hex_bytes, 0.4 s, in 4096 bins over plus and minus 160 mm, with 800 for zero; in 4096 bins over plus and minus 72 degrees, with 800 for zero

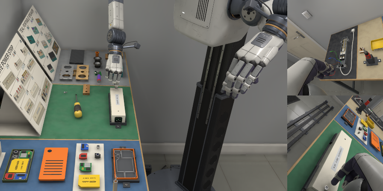R -55 773 1455, -5 100 0, 12 0 -99, 8, tips 15 30 124, 15 63 125, 6 43 75, -10 40 66, -22 39 59. L 284 380 771, 0 100 0, 78 0 62, 96, tips 15 12 123, 21 -106 124, 4 -106 125, -13 -107 122, -28 -104 102. Base. Camera 846, 5 49 87, 100 -10 0

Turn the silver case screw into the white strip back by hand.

84A8188317FE735800EBC800800800800800800800800800800800800800800800800800800800800800000800800800800800800800800800800800800800800800800800800
